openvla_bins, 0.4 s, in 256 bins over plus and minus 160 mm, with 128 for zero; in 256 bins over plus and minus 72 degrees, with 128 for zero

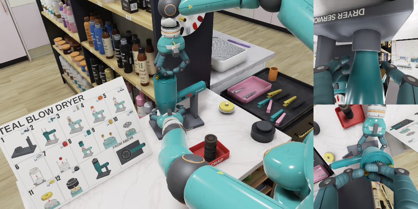R 54 -108 945, 6 79 61, -98 18 -13, 5, tips 0 -13 130, 12 7 129, -12 13 132. L 40 26 1040, -6 -29 96, -99 11 -3, 74, tips 0 46 145, 12 -45 147, -12 -45 147. Base. Camera 735, -8 -79 -60

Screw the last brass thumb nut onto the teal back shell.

130 128 130 124 88 97 27 128 122 129 128 132 128 128 136 130 128 128 128 128 128 128 151 128 128 128 128 128 128 128 128 128 128 128 128
